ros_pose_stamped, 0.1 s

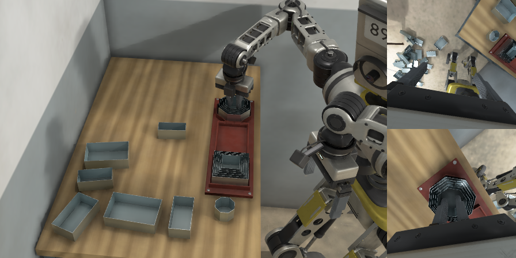R 258 -395 58, -12 -13 -98, -73 69 0, 19. L 283 191 303, 0 0 -100, 0 -100 0, 110. Base. Camera 709 742 1065, -19 -71 -68, -97 26 1
right_pose: {position: {x: 0.2581, y: -0.3945, z: 0.0578}, orientation: {x: 0.394, y: -0.915, z: 0.034, w: 0.080}}
right_gripper: {position: 0.0191}
left_pose: {position: {x: 0.2830, y: 0.1912, z: 0.3028}, orientation: {x: 1.000, y: 0.000, z: 0.000, w: 0.000}}
left_gripper: {position: 0.1100}
base: {forward: 0.0000, left: 0.0000, turn_left: 0.000}

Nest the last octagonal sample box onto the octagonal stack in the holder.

right_pose: {position: {x: 0.2581, y: -0.3945, z: 0.0708}, orientation: {x: 0.395, y: -0.915, z: 0.034, w: 0.079}}
left_pose: {position: {x: 0.2832, y: 0.1909, z: 0.3030}, orientation: {x: 1.000, y: 0.000, z: 0.000, w: 0.000}}
